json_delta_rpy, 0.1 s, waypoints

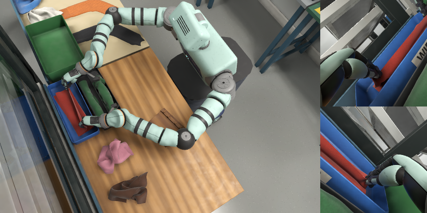R 776 -173 844, 44 -1 -90, 90 -1 44, 0, tips 15 38 105, 19 44 106, 5 36 104. L 780 45 844, 44 -24 -86, -80 34 -50, 0, tips 12 -40 104, 18 -39 104, 3 -41 107. Base. Camera 741 506 1938, -27 -31 -91, -87 49 8

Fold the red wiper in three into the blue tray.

{"right": {"position": {"x": -1.9, "y": -0.6, "z": -4.3}, "rotation": {"roll": 0.2, "pitch": -0.3, "yaw": 0.0}, "thumb": {"thumb_x": 0.5, "thumb_y": 24.2, "thumb_z": -10.9}, "index": {"index_x": -4.1, "index_y": -19.2, "index_z": -9.1}, "middle": {"middle_x": -1.5, "middle_y": -5.0, "middle_z": -3.1}}, "left": {"position": {"x": -4.4, "y": 0.5, "z": -4.2}, "rotation": {"roll": -0.4, "pitch": -0.2, "yaw": 0.0}, "thumb": {"thumb_x": 3.6, "thumb_y": -22.2, "thumb_z": -9.8}, "index": {"index_x": -3.1, "index_y": 13.6, "index_z": -6.5}, "middle": {"middle_x": 0.9, "middle_y": 10.9, "middle_z": -5.8}}, "base": {"forward": 0.2, "left": -0.7, "turn_left": 0.0}}
